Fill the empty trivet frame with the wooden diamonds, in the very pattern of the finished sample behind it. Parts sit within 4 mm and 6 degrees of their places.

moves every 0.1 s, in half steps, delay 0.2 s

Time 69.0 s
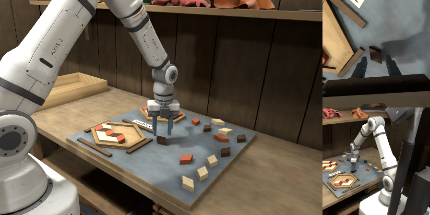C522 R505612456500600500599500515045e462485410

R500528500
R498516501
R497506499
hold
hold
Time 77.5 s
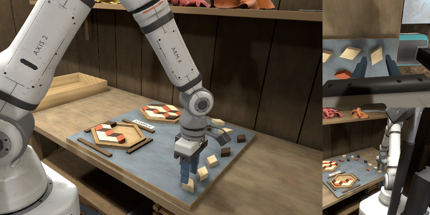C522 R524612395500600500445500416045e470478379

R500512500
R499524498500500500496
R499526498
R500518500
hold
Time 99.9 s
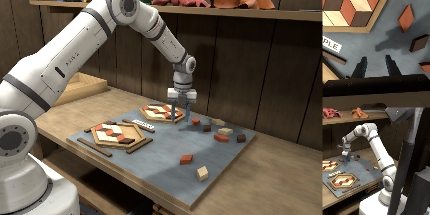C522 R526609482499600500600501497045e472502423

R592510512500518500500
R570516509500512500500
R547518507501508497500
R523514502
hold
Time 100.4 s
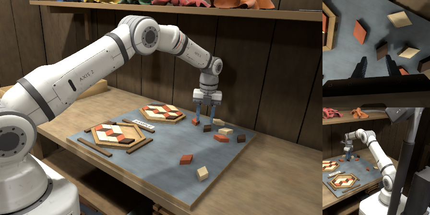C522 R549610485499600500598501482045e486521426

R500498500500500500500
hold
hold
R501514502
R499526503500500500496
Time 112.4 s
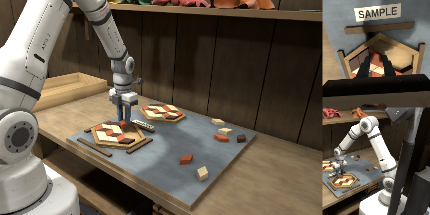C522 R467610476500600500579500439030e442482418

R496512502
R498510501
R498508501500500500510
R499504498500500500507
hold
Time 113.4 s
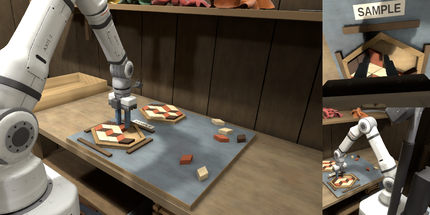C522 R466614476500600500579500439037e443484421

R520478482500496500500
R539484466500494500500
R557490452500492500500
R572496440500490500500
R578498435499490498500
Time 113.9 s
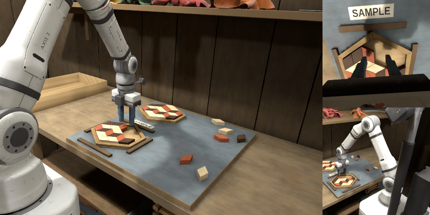C522 R471609471500600500581500442045e443481416

R581500432499490498500
R581500432499490498500
R581500432498488501500
R582500433498488501500
R582500433499490498500
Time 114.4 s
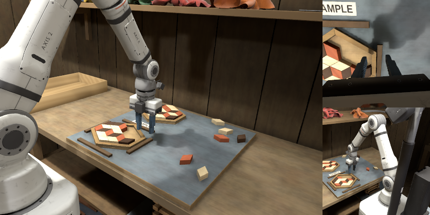C522 R489609456500600501586500449045e452479408

R581500432499490498500
R581498432499488498500
R581500432500488500500
R574504437500490500500
R566508443499492498500
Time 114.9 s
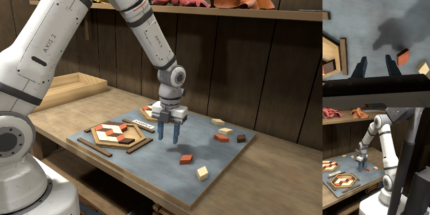C522 R512609437500600500591500459045e462480400

R551514459499494498500
R535518471499496498500
R517512485
hold
hold
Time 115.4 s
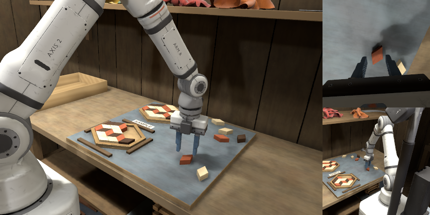C522 R525611426500600500593500464045e471483395

hold
R499514503
R498528501498500501496
R498528501
R500516500500500500500
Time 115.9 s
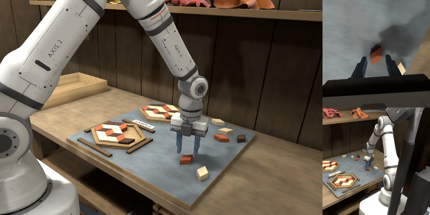C522 R525614426500600500593500464045e472484395

R500506500
hold
hold
R500500500500500500460
hold
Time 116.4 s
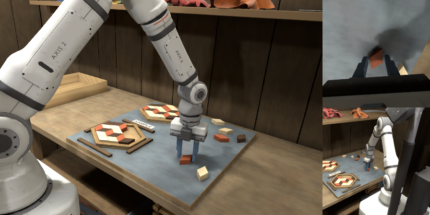C522 R525617426500600500593500464041e474486397

hold
hold
hold
hold
R499496498
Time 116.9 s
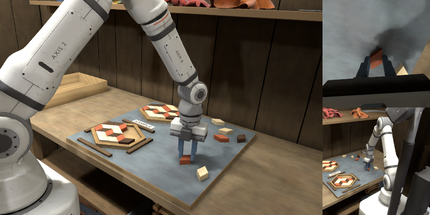C522 R525617426500600500593500464030e474486397

R499480498
R498464501
R490456507500496500500
R477460517500490500500
R456470534500482500500
R439482548500476500500
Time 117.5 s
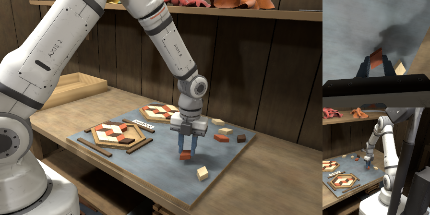C522 R525611426500600500594500465030e471483395

R423494558500470500500
R417498563501468502500
R413500565501466502500
R413500565501466502500
R411500565500466500500
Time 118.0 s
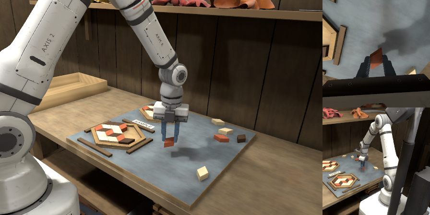C522 R511607436501600500599499483030e461479399

R411500565500466500500
R414500566501466502500
R415500564501466502500
R420502559501468502500
R428504553500472500500
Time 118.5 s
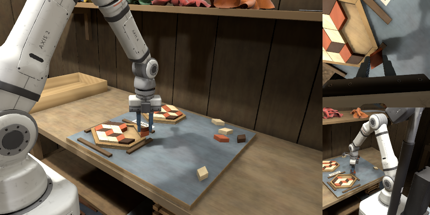C522 R489607453501600499599500513030e450478406

R447508542500478500500
R462510528501486502500
R480508514501492502500
hold
hold
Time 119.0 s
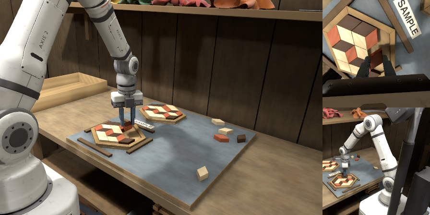C522 R471608466500600499593500537030e443479413

hold
R500504500
R499510503502502499500
R496516502
R496518500
R496518500
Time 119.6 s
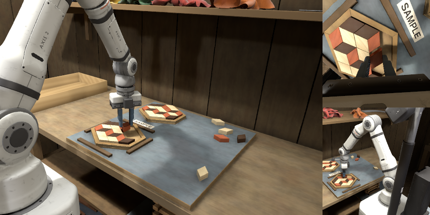C522 R470610468500600500592500539030e443480414

R497516499500500500510
R499510498500500500507
hold
R500500500
R500498500500500500508
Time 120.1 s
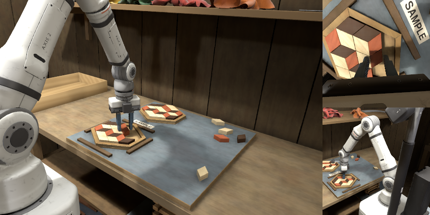C522 R469614468500600500592500538035e444481417

R500490500
R502480499
R509474491
R520476482500502500500
R539484464500504500500
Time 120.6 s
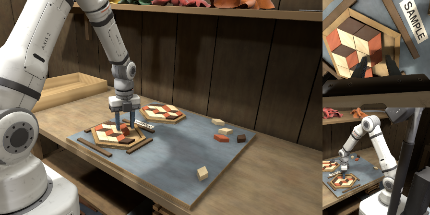C522 R469612467500600500592500538045e444481415

R556492450500506500500
R570496437500508500500
R578498431500508500500
R581500427500510500500
R581500427499510498500
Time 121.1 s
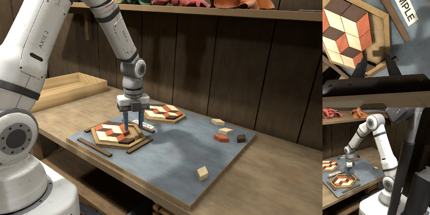C522 R478609460500600500594500535045e448478408

R579500428499508498500
R579500428497508499500
R579500428498510501500
R579500428500510500500
R579500428499508498500
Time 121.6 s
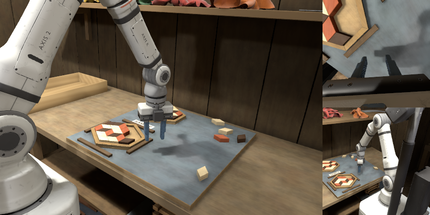C522 R500609439500600500596500527045e457478400

R581498427499508498500
R580498430499510498500
R580500430499510498500
R573504433497508499500
R565508441498506501500
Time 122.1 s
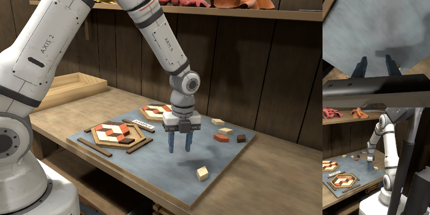C522 R521609421500600501598500519045e467480391

R550514455500506500500
R534518469
R517514483499502498500
hold
hold
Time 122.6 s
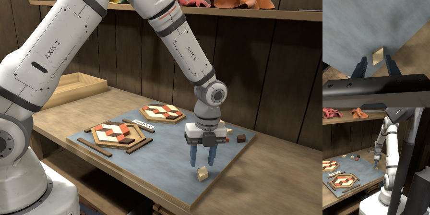C522 R535611408499600500599500513045e476484386

hold
hold
R501512502
R499524503500502500496
R499526503
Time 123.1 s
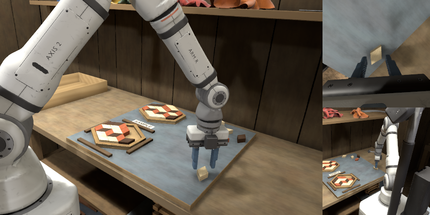C522 R536612407500600500599500513045e477484386

R498518501
hold
hold
R500500500
R500500500500500500460
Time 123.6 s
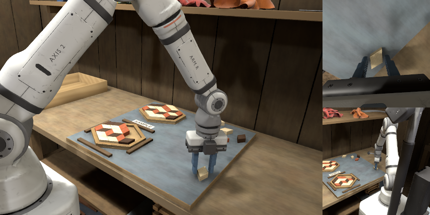C522 R536617408500600500599500512041e480487387

hold
hold
hold
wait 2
R500490500
R500472500
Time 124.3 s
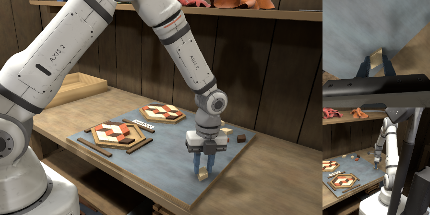C522 R536617408500600500599500512030e480487387

R496458502500504500500
R492456506500510500500
R482466513500518500500
R471478522500526500500
R462488531501534502500
